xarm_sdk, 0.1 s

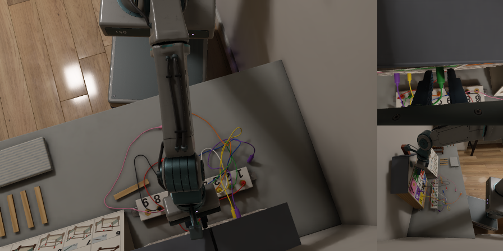R 740 181 297, 43 15 -89, 32 -95 0, 21. Camera 726 166 1309, -21 -1 -98, -3 100 -1
arm.set_servo_cartesian([740.1, 180.7, 297.1, -180.0, -27.2, 18.6])
arm.set_gripper_position(160)

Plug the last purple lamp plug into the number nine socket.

arm.set_servo_cartesian([738.2, 179.8, 300.9, -180.0, -27.2, 18.6])
